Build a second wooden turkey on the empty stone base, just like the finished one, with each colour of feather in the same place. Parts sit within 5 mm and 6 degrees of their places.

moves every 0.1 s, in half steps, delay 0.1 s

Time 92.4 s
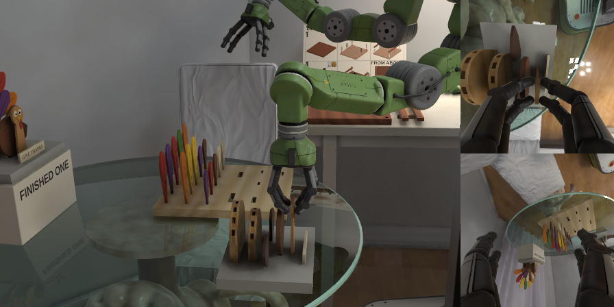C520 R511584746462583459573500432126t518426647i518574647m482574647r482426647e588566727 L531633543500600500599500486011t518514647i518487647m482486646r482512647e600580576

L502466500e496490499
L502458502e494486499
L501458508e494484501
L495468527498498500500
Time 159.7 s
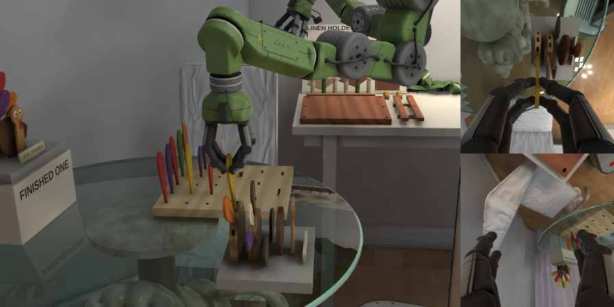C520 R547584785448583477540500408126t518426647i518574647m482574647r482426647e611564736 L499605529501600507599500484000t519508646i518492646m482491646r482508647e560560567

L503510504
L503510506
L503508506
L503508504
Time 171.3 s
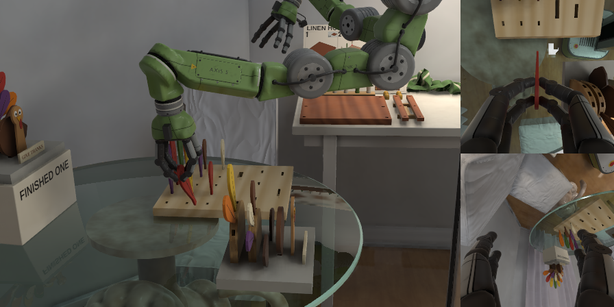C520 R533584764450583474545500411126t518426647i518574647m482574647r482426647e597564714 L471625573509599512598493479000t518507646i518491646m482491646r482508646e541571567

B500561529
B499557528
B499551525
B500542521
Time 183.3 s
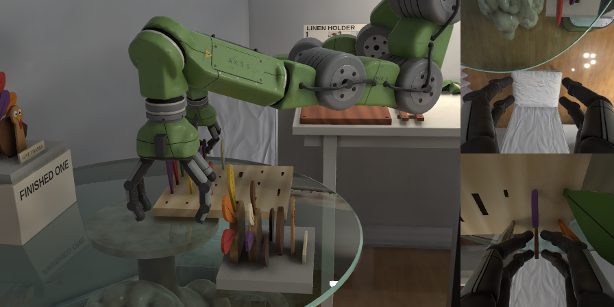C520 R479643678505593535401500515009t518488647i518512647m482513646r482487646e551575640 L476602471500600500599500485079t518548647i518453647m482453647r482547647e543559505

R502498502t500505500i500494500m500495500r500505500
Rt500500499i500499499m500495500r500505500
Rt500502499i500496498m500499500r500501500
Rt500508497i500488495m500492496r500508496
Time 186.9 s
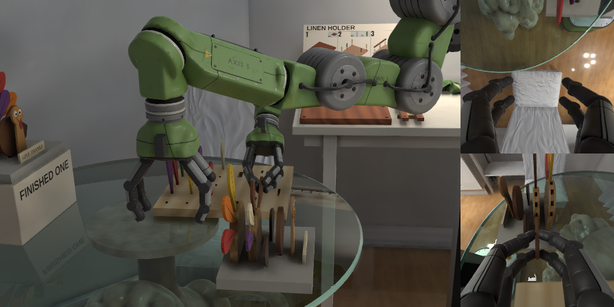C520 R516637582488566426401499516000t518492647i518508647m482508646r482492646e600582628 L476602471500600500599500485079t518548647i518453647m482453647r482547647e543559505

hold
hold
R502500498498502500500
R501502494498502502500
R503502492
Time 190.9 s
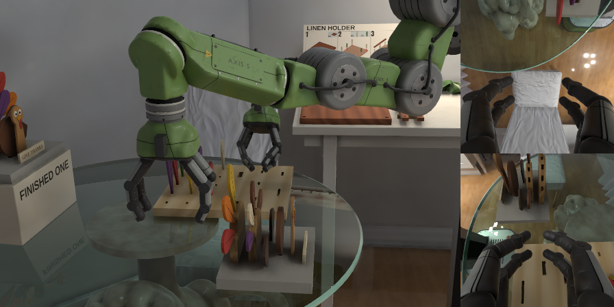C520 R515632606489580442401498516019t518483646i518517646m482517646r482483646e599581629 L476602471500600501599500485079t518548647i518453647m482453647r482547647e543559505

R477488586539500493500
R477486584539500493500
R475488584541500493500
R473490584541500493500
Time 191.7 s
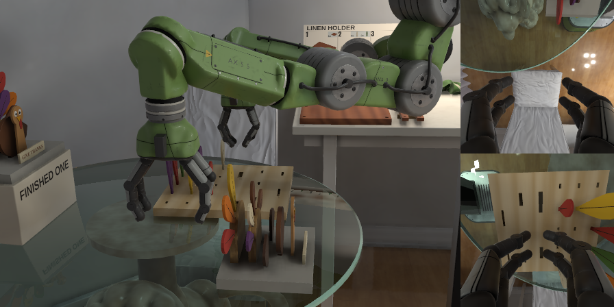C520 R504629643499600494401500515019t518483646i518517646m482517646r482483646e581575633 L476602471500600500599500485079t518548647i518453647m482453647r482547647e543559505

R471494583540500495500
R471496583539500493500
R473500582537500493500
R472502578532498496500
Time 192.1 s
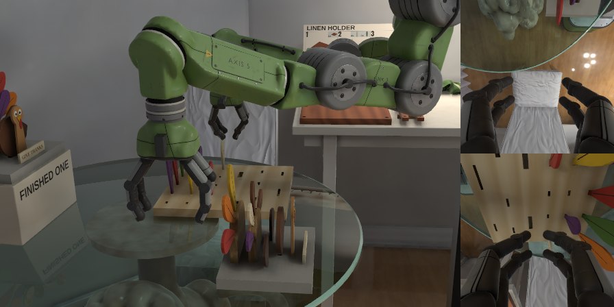C520 R497628661504598521401501515019t518483646i518517646m482517646r482483646e572575634 L476602471500600500599500485079t518548647i518453647m482453647r482547647e543559505

R477506568522498499500
R483512553514500500500
R490520532
R496522515
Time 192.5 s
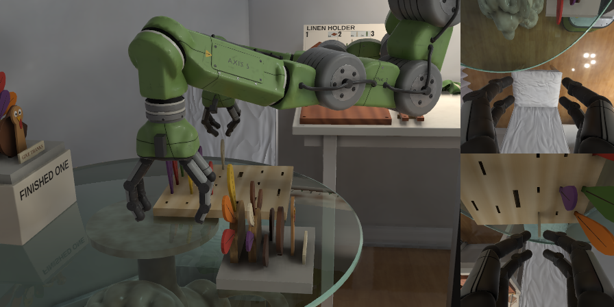C520 R493630674506594535401501515019t518483646i518517646m482517646r482483646e565576637 L476602471500600500599500485079t518548647i518453647m482453647r482547647e543559505

R501516504
hold
hold
hold
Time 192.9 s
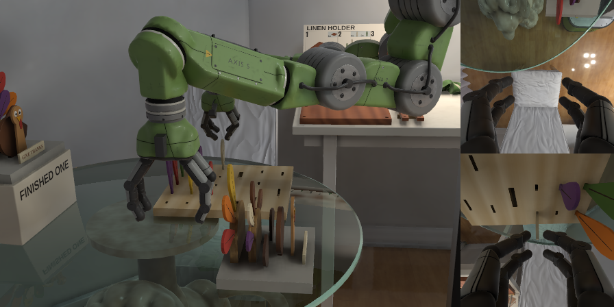C520 R492633675506593535401500515019t518483646i518517646m482517646r482483646e565577637 L476602471500600500599500485079t518548647i518453647m482453647r482547647e543559505

R502510502e498492500
R502522502e498498500 Le498494500
R502534502
R502540502
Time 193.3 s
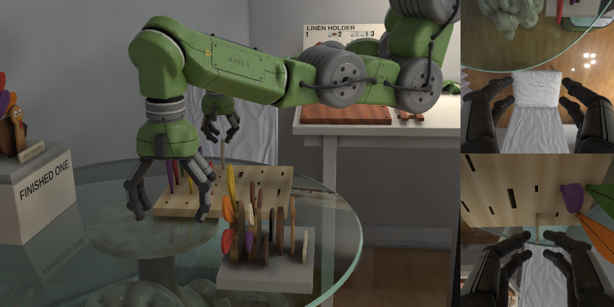C520 R492636675506593535401500515019t518483646i518517646m482517646r482483646e565577637 L476602471500600500599500485079t518548647i518453647m482453647r482547647e543558505

R502536500
R502526500
R502512500
hold
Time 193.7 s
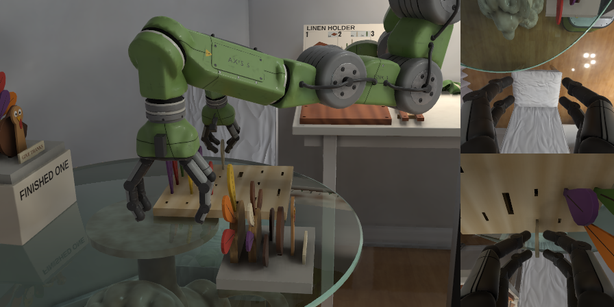C520 R492643675506593535401500515019t518483646i518517646m482517646r482483646e564579637 L476602471500600500599500485079t518548647i518453647m482453647r482547647e543558505

hold
hold
Rt500504500i500495500m500495500r500504500
hold
R502500502t500504500i500495500r500504500
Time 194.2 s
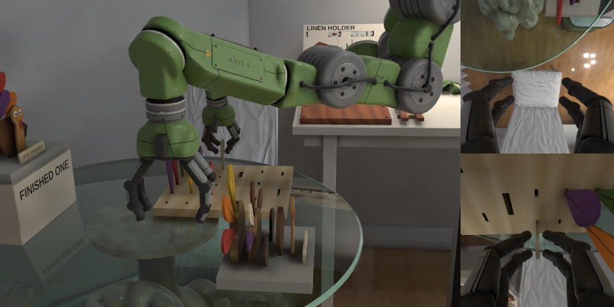C520 R492643675506593535401500515014t518485646i518515647m482515646r482485646e565580637 L476602471500600500599500485079t518548647i518453647m482453647r482547647e543558505

Rt500504500i500495500m500495500r500505500
Rt500504500i500495500m500495500
Rt500504500i500495500m500495500r500505500
Rt500504500i500495500m500495500r500505500
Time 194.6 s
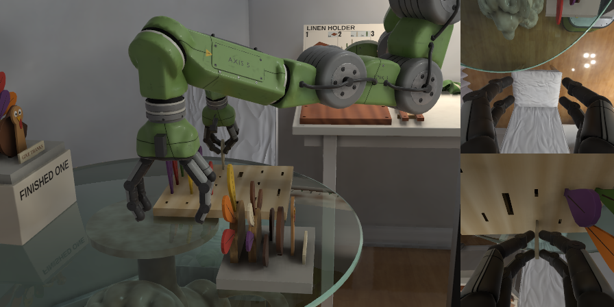C520 R492643675506593535401500515005t518489646i518510647m482510647r482489647e565580637 L476602471500600500599500485079t518548647i518453647m482453647r482547647e543558505

Rt500502499i500495498m500495498r500505498
Rt500507496i500488494m500488494r500512494
Rt500512494i500481490m500481490r500518490
R502490502t500513493i500482490m500481490r500519490
R502472502
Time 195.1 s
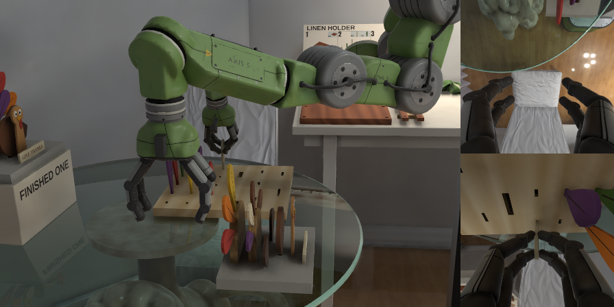C520 R492643675506593535401500515001t518490646i518508646m482508646r482491646e565580637 L476602471500600500599500485079t518548647i518453647m482453647r482547647e543558505

R502458498t500512494
R503456490
R508460473
R512466450
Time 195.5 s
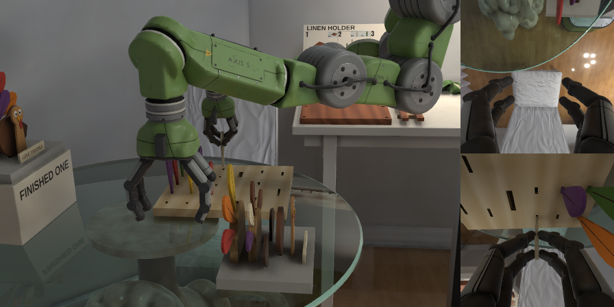C520 R492636674505593535401500515000t518491646i518508646m482508646r482491646e565577637 L476602471500600500599500485079t518548647i518453647m482453647r482547647e543558505

R514470425498500500500
R518470409494500501500
R519470399492500501500
R520472392492500499500
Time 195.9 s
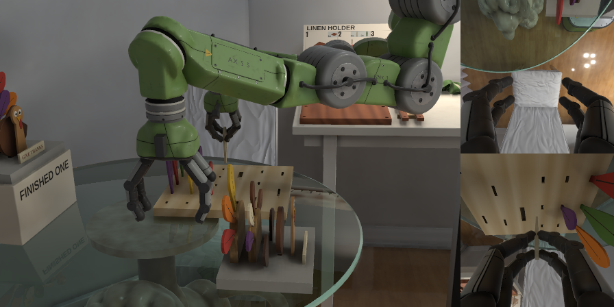C520 R495629660504594534401499515000t518491646i518508646m482508646r482491646e569575632 L476602471500600500599500485079t518548647i518453647m482453647r482547647e543558505

R520474392492502499500
R520474392492502499500
R520476392492500499500e508484473 Le498498500
R520474392490500501500e504494471 Le498496500
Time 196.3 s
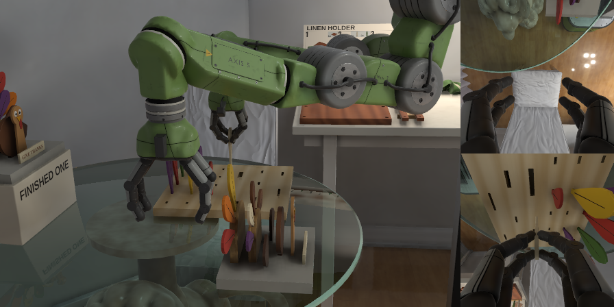C520 R499623636504596529401500515000t518491646i518508646m482508646r482491646e573571625 L476602471500600500599500485079t518548647i518453647m482453647r482547647e543558505

R520476390490500501500e502490471
R520476390492500499500e498488470
R520476390492500499500e494484469
R520476392490502499500e494486469
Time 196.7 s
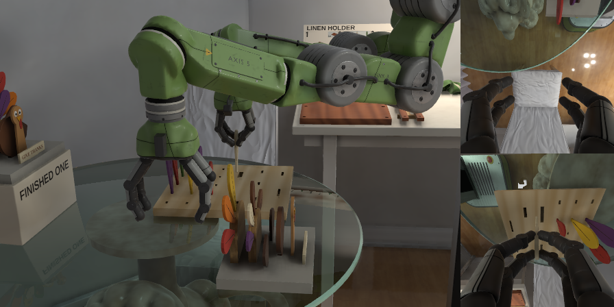C520 R502619616503597524401499515000t518491646i518508646m482508646r482491646e575569619 L476602471500600500599500485079t518548647i518453647m482453647r482547647e544557505

R520476390490502501500e492488467
R520478392490500501500
R520476392490500501500
R520478390490500499500
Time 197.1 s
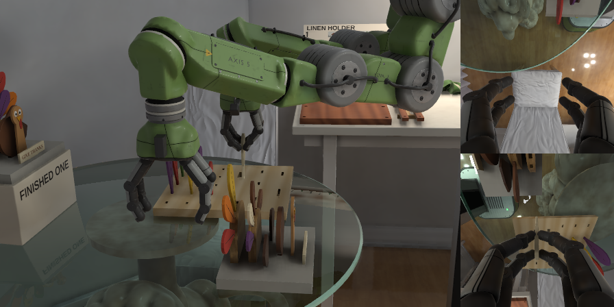C520 R507613589503598518401500515000t518491646i518508646m482508646r482491646e574566612 L476602471500600500599500485079t518548647i518453647m482453647r482547647e544558505

R520480394492500501500
R519484401494500501500
R515492415
R511500432496500501500
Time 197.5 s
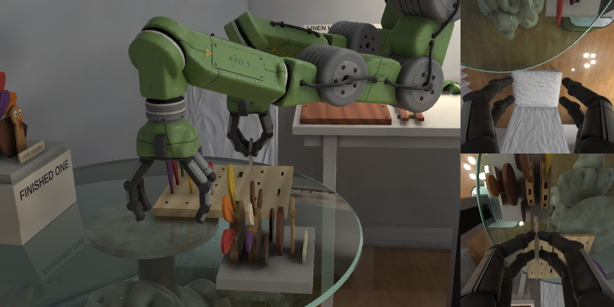C520 R511610566502599514401500515000t518491646i518508646m482508646r482491646e572560603 L476602471500600500599500485079t518548647i518453647m482453647r482547647e544557505

R508512455
R505520477
R503520492
hold
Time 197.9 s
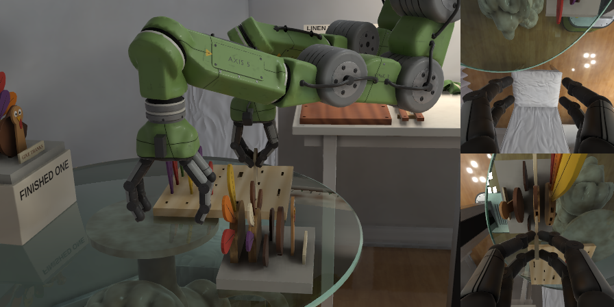C520 R512612555502599513401500515000t518491646i518508646m482508646r482491646e570559597 L476602471500600500599500485079t518548647i518453647m482453647r482547647e544557505

hold
hold
R502502502
R502506500500498502500
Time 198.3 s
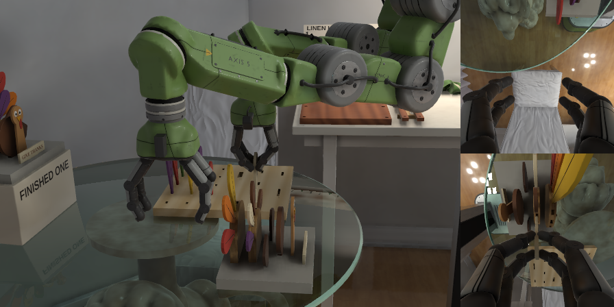C520 R512613555502599512401500515000t518491646i518508646m482508646r482491646e570560597 L476602471500600500599500485079t518548647i518453647m482453647r482547647e544557505

R502508500
R504510499
R502510500
R502510500
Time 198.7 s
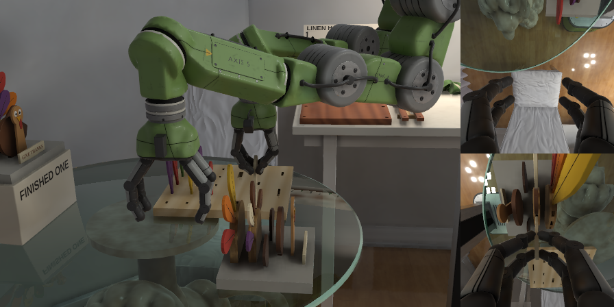C520 R512615554501599512401500514000t518491646i518508646m482508646r482491646e570561597 L476602471500600500599500485079t518548647i518453647m482453647r482547647e544557505

R502508498
R502510498
R502510500
R502510500
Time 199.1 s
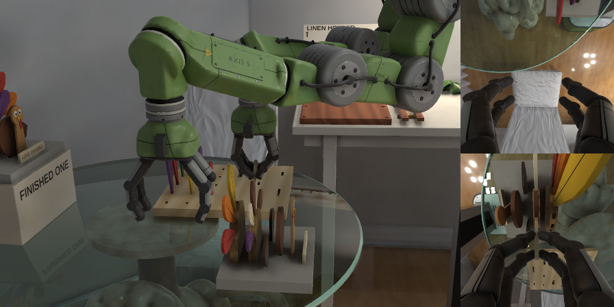C520 R512618554501599512401500514000t518491646i518508646m482508646r482491646e570562596 L476602471500600500599500485079t518548647i518453647m482453647r482547647e544557505

R502510500
R502508500
R502508500
R502510498
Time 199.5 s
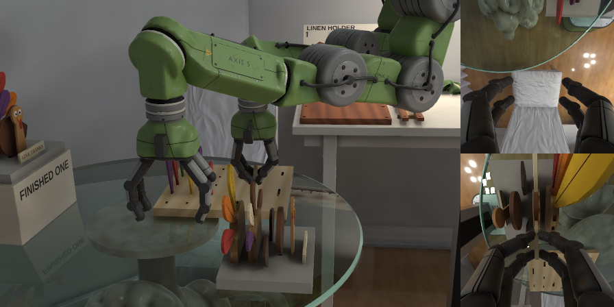C520 R512620553501599512401500514000t518491646i518508646m482508646r482491646e570563596 L476602471500600500599500485079t518548647i518453647m482453647r482547647e544557505

R502510498
R502510500
R502506500
hold
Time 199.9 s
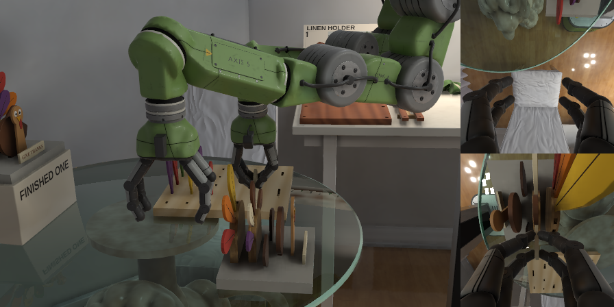C520 R512622553501599512401500514000t518491646i518508646m482508646r482491646e570564596 L476602471500600500599500485079t518548647i518453647m482453647r482547647e544557505

hold
Rt500509496i500487494m500486493r500514493
Rt500503499i500495498m500495498r500505498
Rt500499500i500501500m500501500r500499500
Rt500499500i500501500m500501500r500499500
Rt500498500i500501500m500501500r500499500
Rt500498500i500502500m500502500r500498500
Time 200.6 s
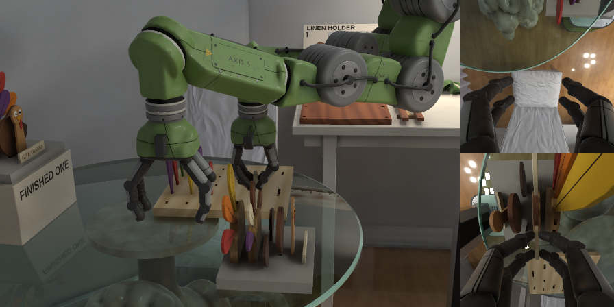C520 R512623552501599512401500514004t518489646i518510646m482510647r482489646e569565596 L476602471500600500599500485079t518548647i518453647m482453647r482547647e544557505

Rt500494500i500507500m500507500r500494500
R504494503r500494500
R505480507
R503466510
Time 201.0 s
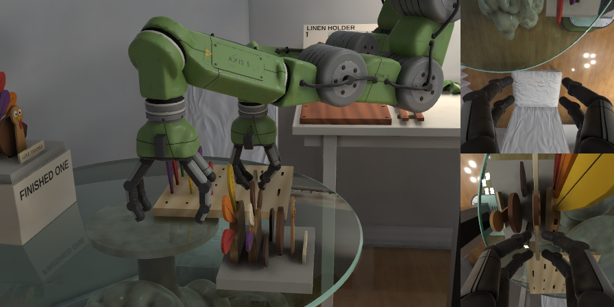C520 R512622553501599512401500514016t518484646i518515646m482516647r482484646e570565596 L476602471500600500599500485079t518548647i518453647m482453647r482547647e544557505

R504454512
R502448516i500501500e499480504
R498456533
R490470550
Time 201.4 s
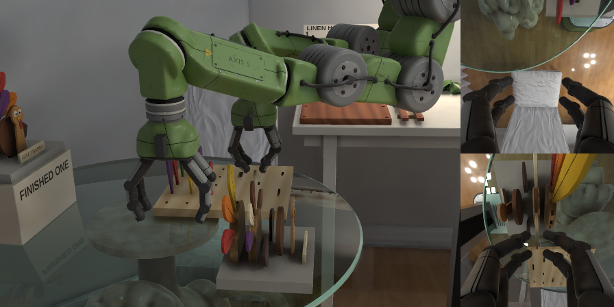C520 R512614555501599512401499514018t518483646i518517646m482517647r482483646e570561597 L476602471500600501599500485079t518548647i518453647m482453647r482547647e544557505

R483484569502500500500
R475490584504500499500
R470496597
R469500603504500499500
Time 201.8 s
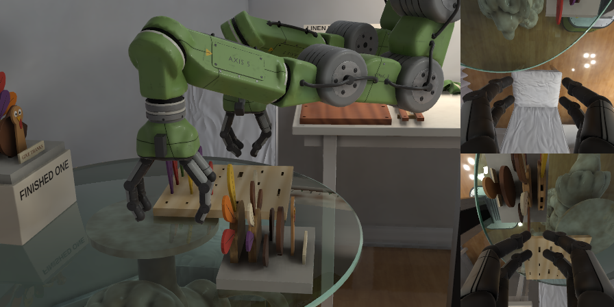C520 R507609571501599513401499514018t518483646i518517646m482517647r482483646e571560603 L476602471500600501599500485079t518548647i518453647m482453647r482547647e544557505

R469504605506502499500e490516534 Le498498498
R469508603506502499500
R469510603506500499500
R469510603
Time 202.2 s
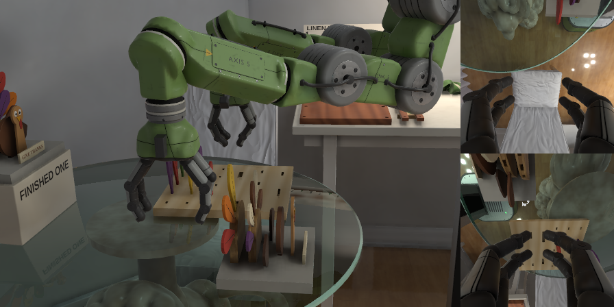C520 R501611590502599516401500515018t518483646i518517646m482517647r482483646e569563611 L477602471500600501599500485079t518548647i518453647m482453647r482547647e544557505

R469514603506500499500
R469516601
R469518601506500499500
R469518601
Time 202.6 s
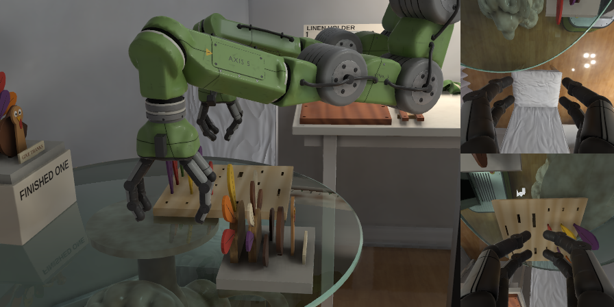C520 R492614615503598519401501515018t518483646i518517646m482517647r482483646e566566618 L476602471500600501599500485079t518548647i518453647m482453647r482547647e544557505

R469520601506500501500
R469522601
R469526601504502501500
R469528599506502501500
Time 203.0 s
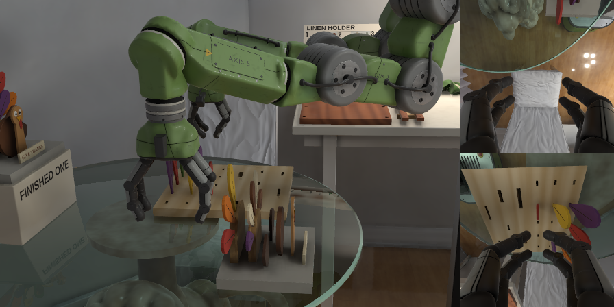C520 R486618633504598522401501515018t518483646i518517646m482517647r482483646e560569625 L476602471500600500599500485079t518548647i518453647m482453647r482547647e544557505

R470530595
R473534588504500501500
R477536574
R483534555
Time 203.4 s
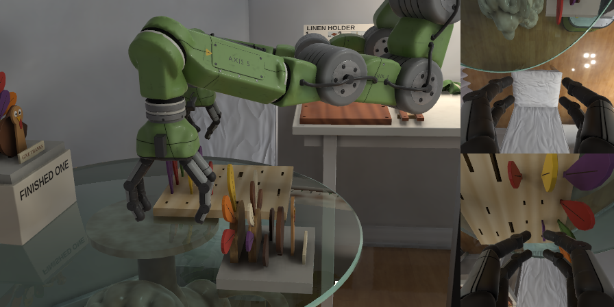C520 R479626656505597524401501516018t518483646i518517646m482517647r482483646e553571632 L476602471500600500599500485079t518548647i518453647m482453647r482547647e544557505

R492532531e491502509 Le494508499
R498528512
R501516504
hold
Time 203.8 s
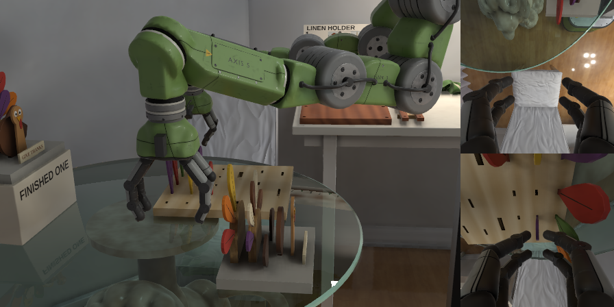C520 R476633662504597525401500516018t518483646i518517646m482517647r482483646e551572636 L476602471500600500599500485079t518548647i518453647m482453647r482547647e544558505

hold
hold
R502510500
R502522500500498500500
R502532500
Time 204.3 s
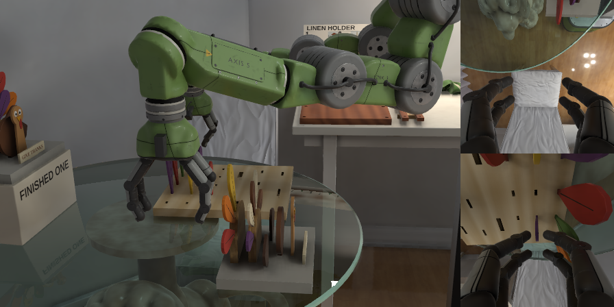C520 R476634662504597525401500516018t518483646i518517646m482517647r482483646e551572636 L476602471500600500599500485079t518548647i518453647m482453647r482547647e544558505

R502538500
R504534501
R504524501
R502512502
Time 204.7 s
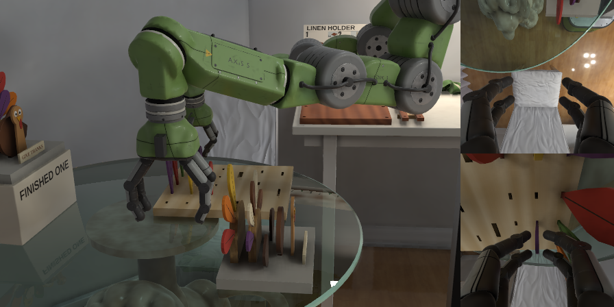C520 R476641662504597525401500515018t518483646i518517646m482517647r482483646e551575636 L476602471500600500599500485079t518548647i518453647m482453647r482547647e544558505

hold
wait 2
Rt500504500i500495500m500495500r500505500
hold
Rt500504500i500495500m500495500r500505500
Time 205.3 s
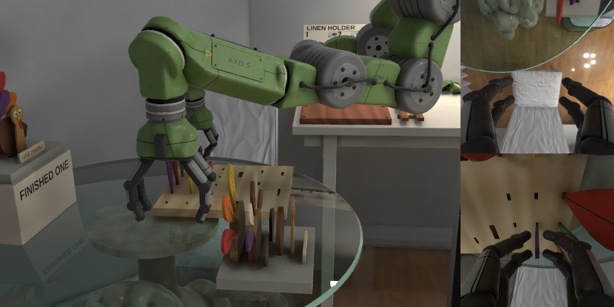C520 R476643662504597525401500515016t518484646i518516646m482516647r482484646e551575636 L476602471500600500599500485079t518548647i518453647m482453647r482547647e544558505

Rt500504501i500495500m500495500r500505500
Rt500504501i500495500m500495500r500505500
Rt500504500i500495500m500495500r500505500
Rt500506500i500495500m500499500r500501500
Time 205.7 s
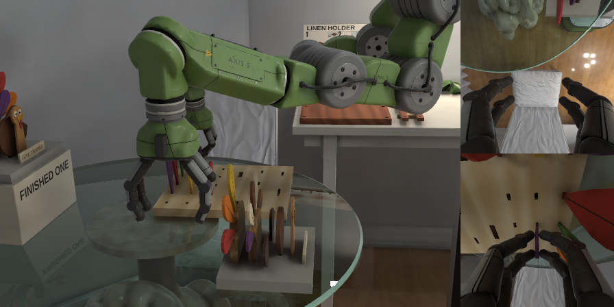C520 R476643662504597525401500515005t518489647i518510647m482510647r482490647e551575636 L476602471500600500599500485079t518548647i518453647m482453647r482547647e544558505

Rt500505498i500493497m500492497r500507497
Rt500510495i500486493m500485493r500515493
Rt500513492i500479488m500479488r500521489
R502488502i500481490m500480490r500520490
